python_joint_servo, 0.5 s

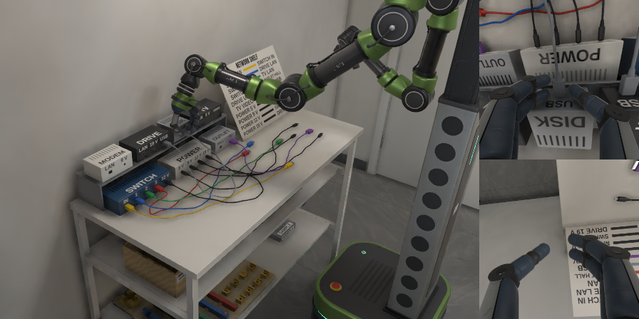R joints -3 -4 129 -42 -97 -94, 498 -277 970, 44 0 -90, -1 100 0, 25, tips 0 -21 146, 12 20 146, -12 21 147. L joints 15 40 62 -30 -84 -116, 690 431 922, 2 -10 -99, 18 98 -10, 24, tips 0 21 145, 12 -20 147, -12 -20 147. Torso joints 642. Base. Camera -403 1611 1764, 50 -70 -51, -80 -60 3
right.servo_j([-0.046, -0.067, 2.243, -0.727, -1.701, -1.639])
right.gripper.move(0.025)
right.move_thumb(0.000, -0.021, 0.146)
right.move_index(0.012, 0.020, 0.146)
right.move_middle(-0.012, 0.021, 0.147)
left.servo_j([0.270, 0.695, 1.081, -0.521, -1.469, -2.033])
left.gripper.move(0.024)
left.move_thumb(0.000, 0.021, 0.145)
left.move_index(0.012, -0.020, 0.147)
left.move_middle(-0.012, -0.020, 0.147)
torso.move(0.642)
base.move(0.000, 0.000, 0.000)

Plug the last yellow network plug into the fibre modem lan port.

right.move_index(0.012, 0.021, 0.147)
right.move_middle(-0.012, 0.020, 0.147)
left.servo_j([0.147, 0.390, 1.637, -0.435, -1.575, -2.318])
left.move_thumb(0.000, 0.022, 0.145)
left.move_index(0.012, -0.021, 0.147)
